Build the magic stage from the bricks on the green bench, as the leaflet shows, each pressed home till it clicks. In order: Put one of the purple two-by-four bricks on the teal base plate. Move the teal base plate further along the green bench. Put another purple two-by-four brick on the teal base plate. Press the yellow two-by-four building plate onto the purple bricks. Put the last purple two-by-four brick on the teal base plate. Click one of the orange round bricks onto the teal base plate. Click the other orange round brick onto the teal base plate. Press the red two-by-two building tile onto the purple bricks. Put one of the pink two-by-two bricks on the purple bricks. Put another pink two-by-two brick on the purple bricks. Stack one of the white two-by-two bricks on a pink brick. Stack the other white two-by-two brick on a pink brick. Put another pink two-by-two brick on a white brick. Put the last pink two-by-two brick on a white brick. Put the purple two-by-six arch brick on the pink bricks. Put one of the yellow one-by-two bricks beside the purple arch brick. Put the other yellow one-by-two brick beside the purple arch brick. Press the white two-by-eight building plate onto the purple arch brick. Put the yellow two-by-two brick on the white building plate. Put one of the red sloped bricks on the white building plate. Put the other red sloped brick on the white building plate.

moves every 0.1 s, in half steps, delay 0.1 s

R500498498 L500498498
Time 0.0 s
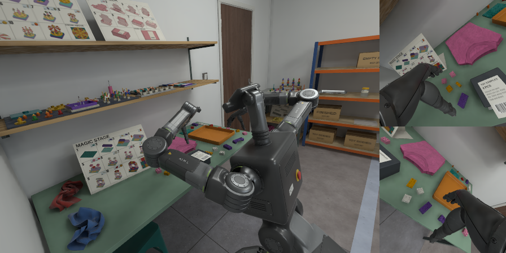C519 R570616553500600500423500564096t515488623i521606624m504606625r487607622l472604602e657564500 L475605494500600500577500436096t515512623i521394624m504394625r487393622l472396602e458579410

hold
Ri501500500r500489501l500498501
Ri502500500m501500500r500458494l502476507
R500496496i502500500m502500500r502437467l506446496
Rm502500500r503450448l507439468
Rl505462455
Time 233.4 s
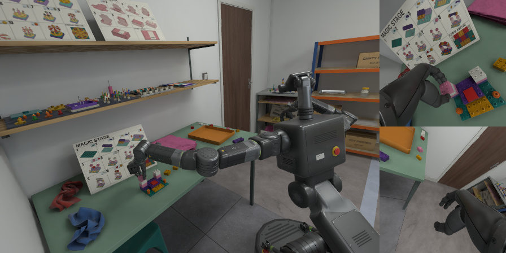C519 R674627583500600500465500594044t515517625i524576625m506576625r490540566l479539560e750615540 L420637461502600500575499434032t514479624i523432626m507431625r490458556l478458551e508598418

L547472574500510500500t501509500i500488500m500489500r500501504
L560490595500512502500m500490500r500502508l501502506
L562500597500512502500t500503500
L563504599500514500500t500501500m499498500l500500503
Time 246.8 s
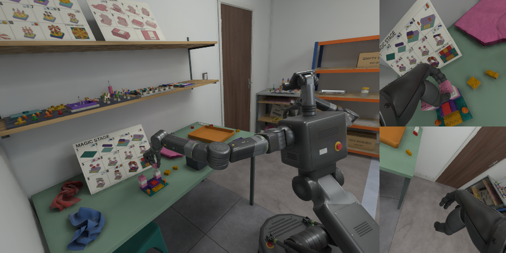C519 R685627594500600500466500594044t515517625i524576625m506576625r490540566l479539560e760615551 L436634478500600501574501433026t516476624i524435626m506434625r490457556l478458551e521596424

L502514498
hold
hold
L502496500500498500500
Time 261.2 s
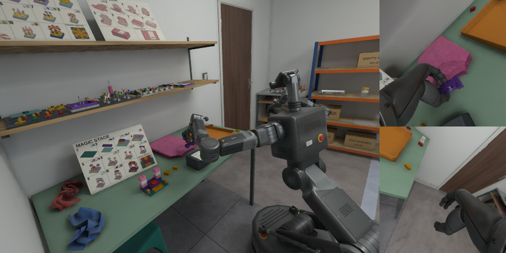C519 R656627622500600500451500587044t515517625i524576625m506576625r490540566l479539560e737615591 L484635542501600500566500425026t515476624i524436626m506435625r490457556l478459551e512602446

B543532568
B538528560
B531522549
B525517539
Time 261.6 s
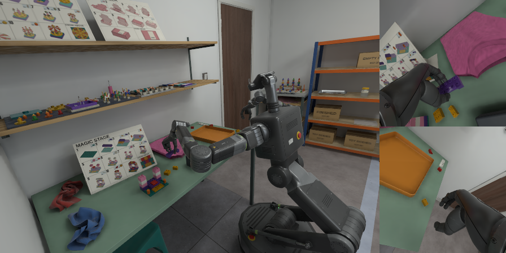C519 R606627630501600500434500575044t515517625i524576625m506576625r490540566l479539560e693615616 L454635516501600500580500440026t515476624i524436626m506435625r490457556l478459551e501602428

B517512527
B509506515
hold
hold
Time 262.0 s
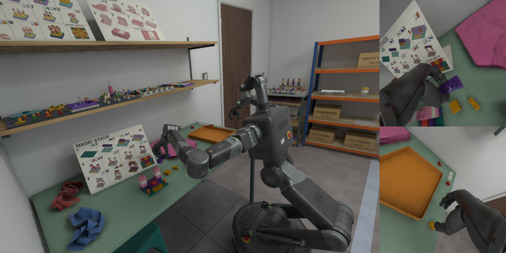C519 R585627630500600500428500569044t515517625i524576625m506576625r490540566l479539560e672615624 L443635503501600501585500447026t515476624i524436626m506435625r490457556l478459551e499602419

hold
hold
hold
hold
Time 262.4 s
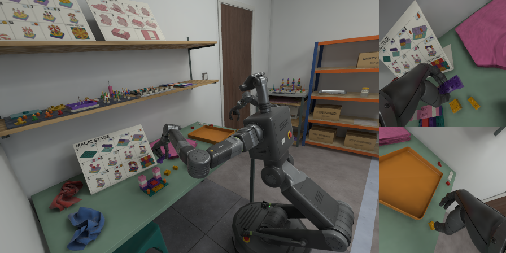C519 R585627630500600500428500569044t515517625i524576625m506576625r490540566l479539560e672615624 L444634503500600500585500447026t515476624i524436626m506435625r490457556l478459551e498602420

hold
hold
L502476498500502500500
L498458490500506500500
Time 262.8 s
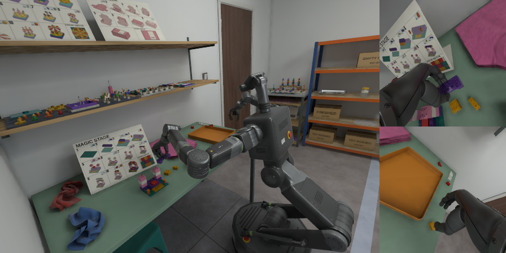C519 R585627630500600500428500569044t515517625i524576625m506576625r490540566l479539560e672615624 L444635503500600500585500447026t515476624i524436626m506435625r490457556l478459551e498602420

L482454463500508502500
L469466429500510502500
L460480408500512500500
L458492402500512500500
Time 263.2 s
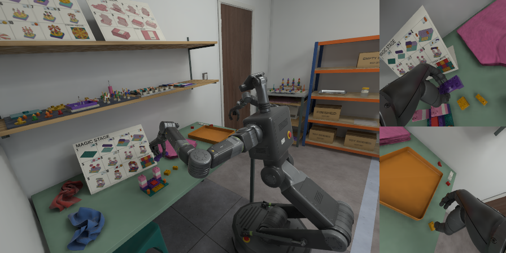C519 R585627630500600500428500569044t515517625i524576625m506576625r490540566l479539560e672615624 L440628496500600500582500443026t515476624i524436626m506435625r490457556l478459551e500600417

L456496402500512500500
L456498406500512502500
L464502422500510502500
L473508441500508502500
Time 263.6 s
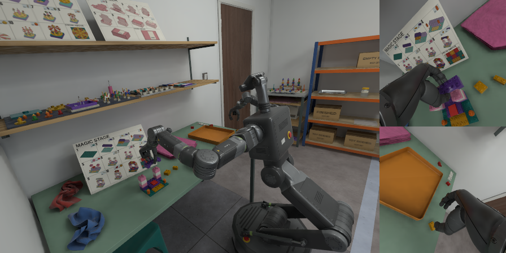C519 R585627630500600500428500569044t515517625i524576625m506576625r490540566l479539560e672615624 L431627477500600500577500436026t515476624i524436626m506435625r490457556l478459551e506597411

L486514467
L495518486
L502514498
hold
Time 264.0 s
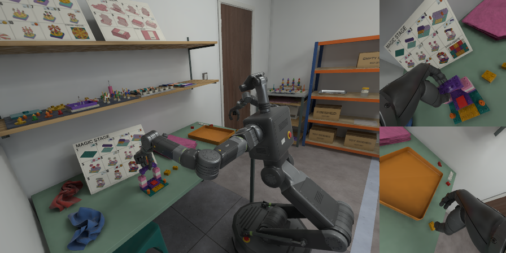C519 R585627630500600500428500569044t515517625i524576625m506576625r490540566l479539560e672615624 L427630469499600501575501434026t515476624i524436626m506435625r490457556l478459551e508596409

hold
hold
L502498502500500498500
L502500504
L500504504
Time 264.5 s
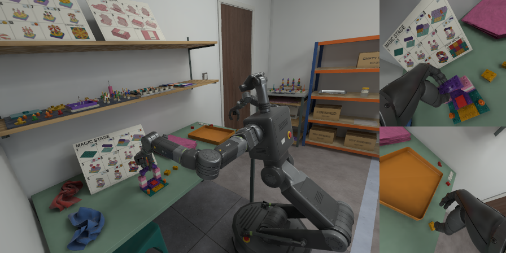C519 R585627630500600500428500569044t515517625i524576625m506576625r490540566l479539560e672615624 L428631469500600500575500434026t515476624i524436626m506435625r490457556l478459551e508596409

L502508500498500500500
L502508500
L502506500
L502504500
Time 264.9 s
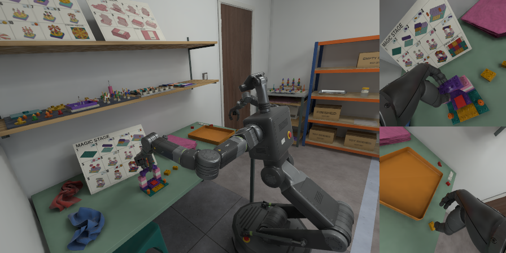C519 R585627630500600500428500569044t515517625i524576625m506576625r490540566l479539560e672615624 L427633469500600500575499434026t515476624i524436626m506435625r490457556l478459551e508596409

L502504500
L502504500
L502504500
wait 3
L502508500
L502512500
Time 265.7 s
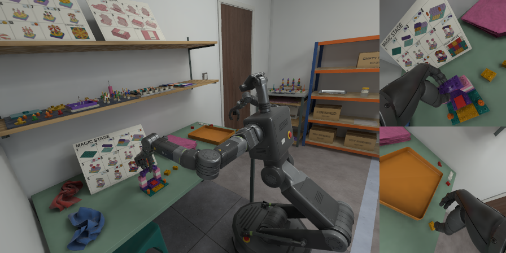C519 R585627630500600500428500569044t515517625i524576625m506576625r490540566l479539560e672615624 L427633469500600500575500434026t515476624i524436625m506435625r490457556l478459551e508596409

L502518500
L502520500
L502518500
L502514500
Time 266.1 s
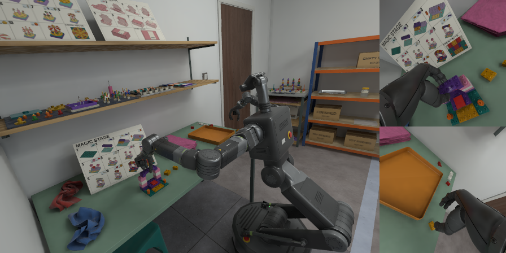C519 R586627630500600500428500569044t515517625i524576625m506576625r490540566l479539560e672615624 L427634469500600500575500434026t514477624i524436625m506436625r490457556l478459551e508596409

L502508500
L502500500
hold
hold
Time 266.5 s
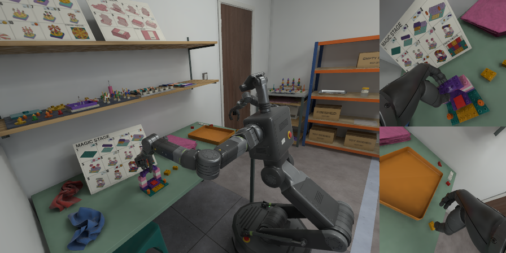C519 R585627630500600500428500569044t515517625i524576625m506576625r490540566l479539560e672615624 L427634469500600500575500434026t514477624i524436625m506435625r490457556l478459551e508596409

hold
L502500500t502486497i499507498m500505498
Lt500501500i500501500m500501500
Li500499500m500499500
L502498500t500501500i500498500m500499500
L502488500t500501500i500498500m500498500
L502474500t500502500i500497500m500497500
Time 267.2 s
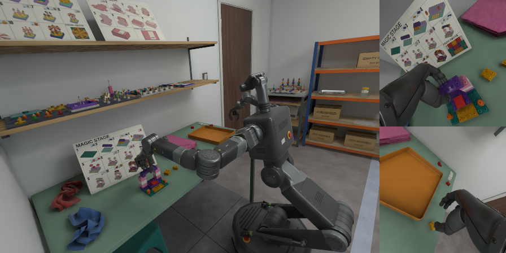C519 R585627630500600500428500569044t515517625i524576625m506576625r490540566l479539560e672615624 L427634469500600500575499434030t514479624i524434626m506434625r490457556l478459551e508596409

L502460500t500507500i500490500m500491500r500502504l500501502
L502456500t501505500m500491500r500501503l501502505
L502468500t501502500r500502507l500501504
hold
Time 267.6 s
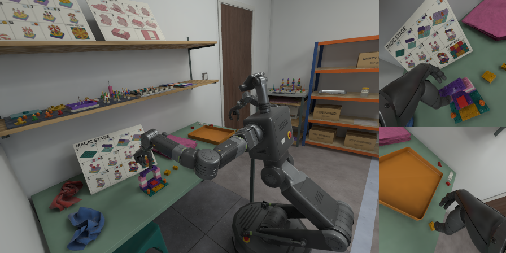C519 R585627630500600500428500569044t515517625i524576625m506576625r490540566l479539560e672615624 L427627469500600500575500434045t515484625i524425626m506425625r490458559l478460555e507597410

Lr500500504l500500502
Lt500499500r500500502
Lr500500502
Lt500501500i499498500m500501500l500500501
Lt500507501i498491501m499509497
Lt500517501i495481501m499525480
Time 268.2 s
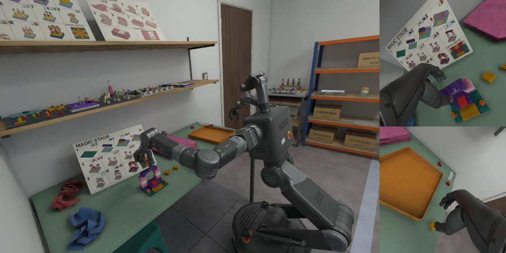C519 R585627630500600500428500569044t515517625i524576625m506576625r490540566l479539560e672615624 L427626469500600500575500434045t515483624i524423626m506424625r490459565l478460557e507597410

Lt500524499i495479499m500531460l501500501
Lt500522498i494481497m501520461r500500501
Li496489497m501508475
Lm501501488l500501501
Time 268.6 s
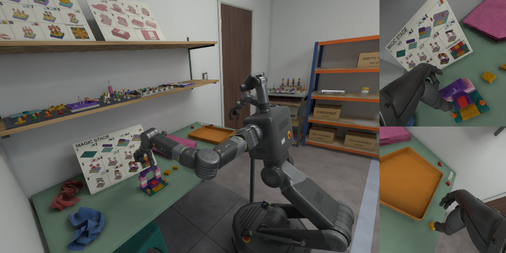C519 R585627630500600500428500569044t515517625i524576625m506576625r490540566l479539560e672615624 L427626469500600500575499434064t515506624i518400625m506456588r490459566l479460558e507597410

Lm500500493
hold
hold
hold
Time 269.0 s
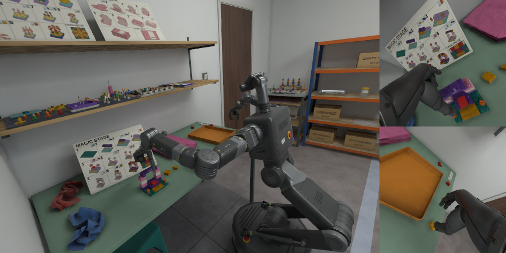C519 R585627630500600500428500569044t515517625i524576625m506576625r490540566l479539560e672615624 L427626469500600500575499434071t515512623i516397625m506456575r490459566l478461559e507597410

L511504512500498500500t500491502i499503501
L521510521500494500500t500485502i499509501
L534518533500490500500t500485499i499512500
L542522542500486500500t500488494i500510497
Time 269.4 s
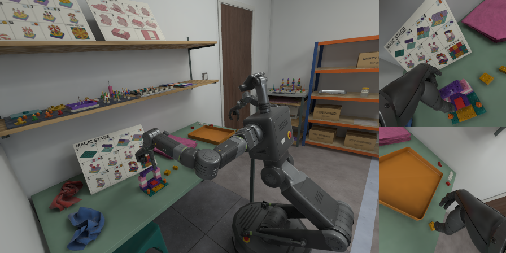C519 R585627630500600500428500569044t515517625i524576625m506576625r490540566l479539560e672615624 L430628472500600500577499436056t515501625i515404626m506456574r490459566l478461559e507596410

L548528552500484500500t500489487i500509490
L553532556500482500500t501489485i501511483
L555532558500482500500t500495491i501509486
L555532558500482500500t500497494i500503492
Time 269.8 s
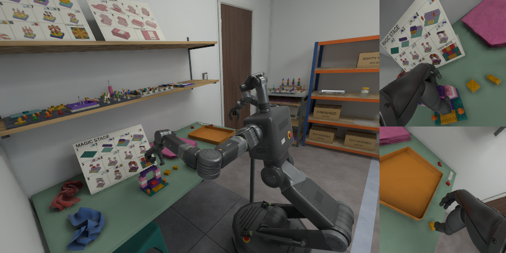C519 R585627630500600500428500569044t515517625i524576625m506576625r490540566l479539560e672615624 L439634482500600499583499445033t516486610i515420612m506456574r490459566l478461559e509595408

L555534558502482500500t500498499i500500501
L553534556502482500500t500493498i500505501m500500498r500500498l501499499
L553534556500482500500t500499500i500502499m500501500r500501500l501500500
L551532556500482500500t500496500i501506497m500500498r500500498l500500499
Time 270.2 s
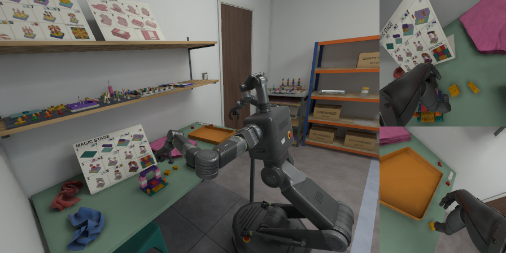C519 R585627630500600500428500569044t515517625i524576625m506576625r490540566l479539560e672615624 L450641493500600500590500456026t516481607i516424610m506456573r490459565l479461559e507597410

L546532550500484500500t500503499i500498498m500500501r500500501l500500501
L538530540500486500500
L527530527500488500500
L517530515500490500500t500501500
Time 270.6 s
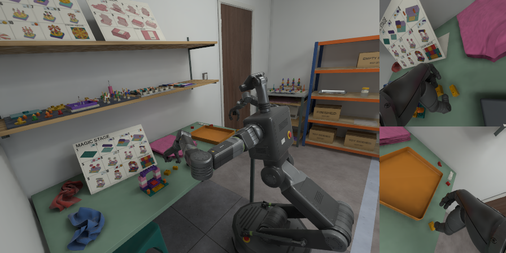C519 R585627630500600500428500569044t515517625i524576625m506576625r490540566l479539560e672615624 L458648503500600500594500466028t516483607i516423607m506456574r490460566l479461560e501602416

L508526506
L504520502
L502510500
hold
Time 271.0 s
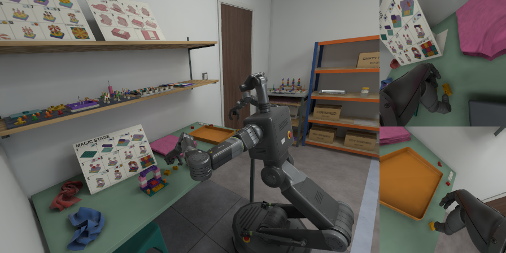C519 R585627630500600500428500569044t515517625i524576625m506576625r490540566l479539560e672615624 L460653504500600500595500469029t516484607i516423607m506456574r490460566l479461560e500604418

hold
hold
hold
L500496498
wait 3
L504504498
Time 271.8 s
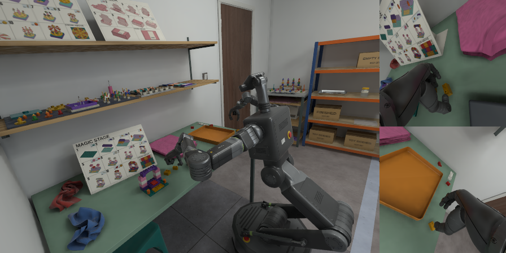C519 R585627630500600500428500569044t515517625i524576625m506576625r490540566l479539560e672615624 L460653504500600500595500469029t516484607i516423607m506456574r490460566l479461560e500604418

L506512498
L506522498
L504528498
L502522498
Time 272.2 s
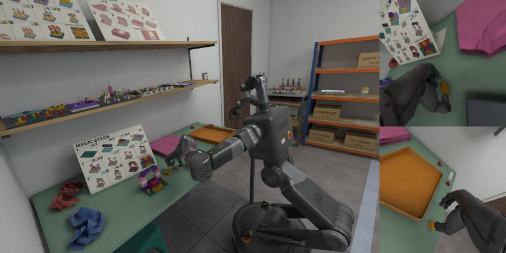C519 R585627630500600500428500569044t515517625i524576625m506576625r490540566l479539560e672615624 L460657504500600500595500469029t516484607i516423607m506456574r490460566l479461560e500604418

hold
hold
hold
Lt501495500i501505501
L502500500
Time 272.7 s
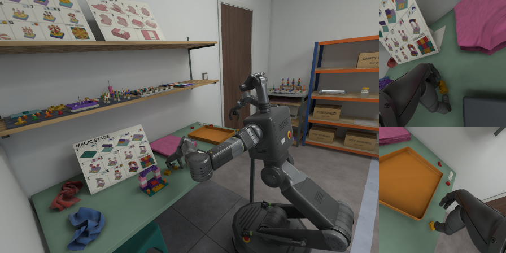C519 R585627630500600500428500569044t515517625i524576625m506576625r490540566l479539560e672615624 L460659504500600500595500469029t516483607i516423607m506456574r490460566l479461560e500605418

Li501505500
Lt500497500i500505500
Li500505500
Li500505500
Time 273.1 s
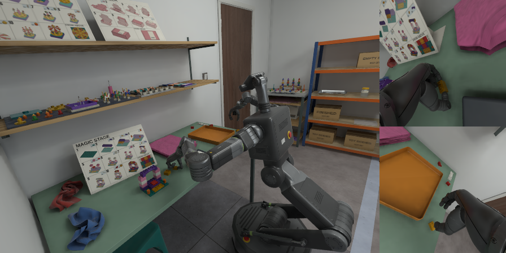C519 R585627630500600500428500569044t515517625i524576625m506576625r490540566l479539560e672615624 L460659504500600500595500469020t517478607i517430608m506456574r490460566l479461560e500605418

Lt501498500i501505500
Li500503500
Lt500497498i501503498m500500499r500500499l500500499
Lt500493497i501507496m500500497r500500497l500500497
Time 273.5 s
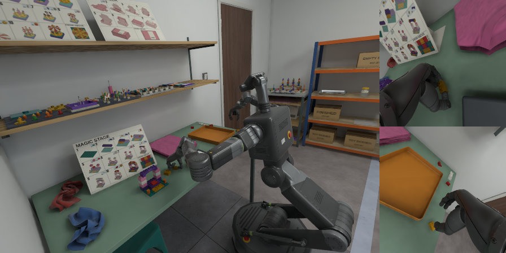C519 R585627630500600500428500569044t515517625i524576625m506576625r490540566l479539560e672615624 L460659504500600500595500469017t517477607i517433608m506456574r490460566l479461560e500605418

Lt500490496i502510495
Lt500491497m500500497r500500497l501499497
Lt500489496i502512495m500500497r500500497l501499498
L500484498500502500500m500500497r500500497l501499498
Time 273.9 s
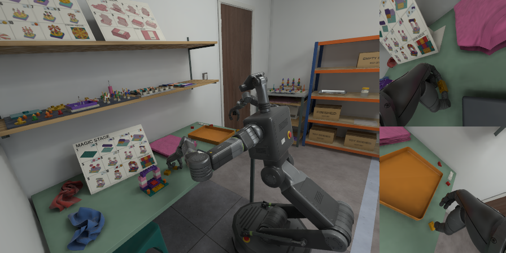C519 R585627630500600500428500569044t515517625i524576625m506576625r490540566l479539560e672615624 L460659504500600500595500469016t517475606i518433608m506456571r490460563l479460556e500605418

L500460498m500500497r500500497l500500498
L498430494500506500500
L491406488500512500500t500490496m500500497r500499497l500500498
L479396473500516500500
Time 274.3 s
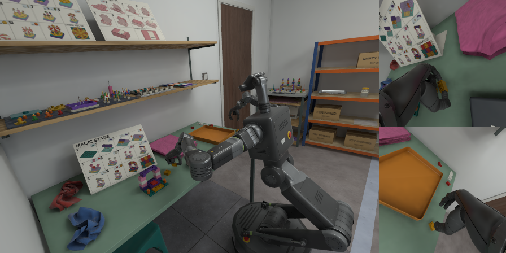C519 R585627630500600500428500569044t515517625i524576625m506576625r490540566l479539560e672615624 L460650503500600500594500466016t517475607i517433608m506456567r490460560l479460554e501603417

L464400458500518500500m500500497r500499498l500499498
L447418440500518500500
L435442427500518500500m500499498r499499498
L426464417500518502500e525484473
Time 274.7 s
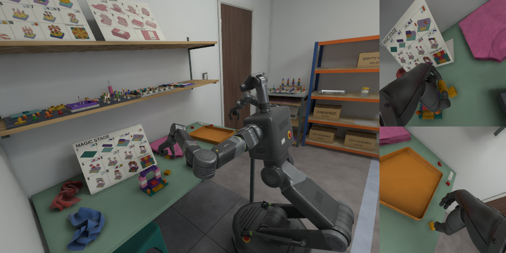C519 R585627630500600500428500569044t515517625i524576625m506576625r490540566l479539560e672615624 L451632494500600500589500455016t517475607i517433608m506456564r490459557l478459552e505598413

L422480413500518502500e521494479
L422492411500518502500
L422498409500518500500
L422500411500518502500
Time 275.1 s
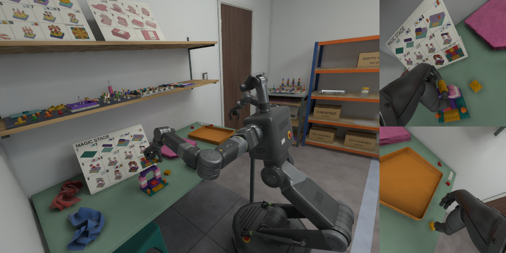C519 R585627630500600500428500569044t515517625i524576625m506576625r490540566l479539560e672615624 L435629477500600500583500444016t517475607i517433608m506455563r490458556l478459551e509596408

L422498413500518502500
L430504423498516502500
L447514440498514502500
L466522461498510502500
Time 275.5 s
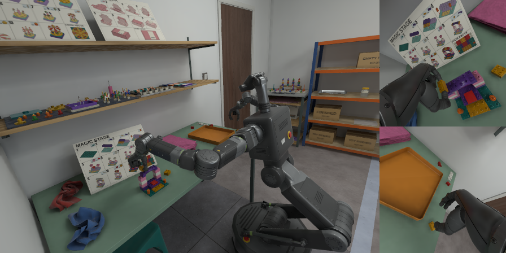C519 R585627630500600500428500569044t515517625i524576625m506576625r490540566l479539560e672615624 L420630461500600500576500435016t517475607i517433608m506455563r490458556l478459551e507597411

L485526481
L498522494
hold
hold
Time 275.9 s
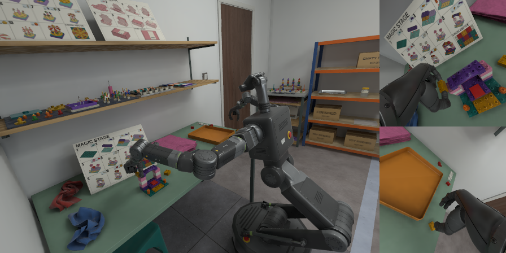C519 R585627630500600500428500569044t515517625i524576625m506576625r490540566l479539560e672615624 L417635457499600500573500432016t517475607i517433608m506455563r490458556l478459551e505598412

hold
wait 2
L504496502
hold
hold
